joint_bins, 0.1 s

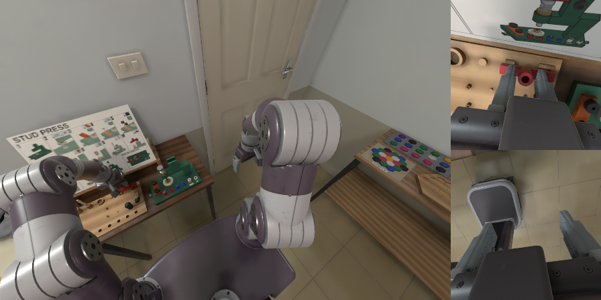R joints 29 -16 31 121 0 44 -29, 276 -308 195, 0 0 -100, 0 -100 0, 94. L joints 5 39 22 80 2 26 -7, 562 227 53, 22 0 -97, 1 -100 0, 30. Torso joints 651. Base. Camera 8 -40 742, 54 -33 -77, -52 -86 0

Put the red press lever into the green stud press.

128 128 128 128 128 128 128 255 128 129 128 128 128 127 128 81 128 128 128 128
